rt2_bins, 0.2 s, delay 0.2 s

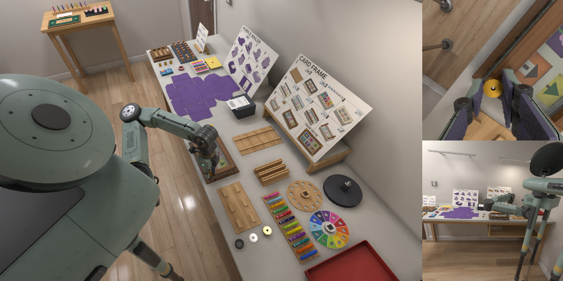R 502 -89 59, 0 1 -100, 100 10 0, 23. Base. Camera 92 -416 920, 51 38 -77, 55 -83 -4

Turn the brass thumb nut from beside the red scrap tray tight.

0 128 128 128 130 129 38 219 128 128 128
